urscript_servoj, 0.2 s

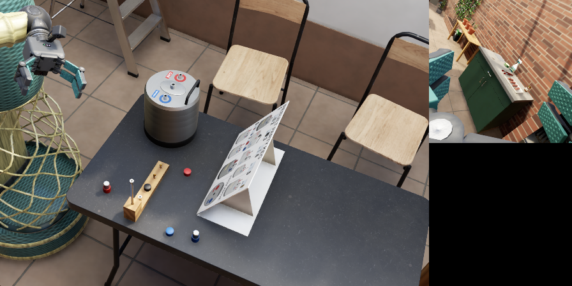R joints 156 52 56 137 48 108 79, 603 -325 683, 76 -64 -7, -57 -72 38, 112. Torso joints 644. Camera 1222 -964 1535, -21 61 -76, 89 44 10
servoj([2.7142, 0.9082, 0.9701, 2.3896, 0.8419, 1.8917, 1.3750])
rq_move(0)
set_torso([0.644])

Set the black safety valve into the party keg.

servoj([2.7152, 0.9076, 0.9711, 2.3896, 0.8434, 1.8927, 1.3752])
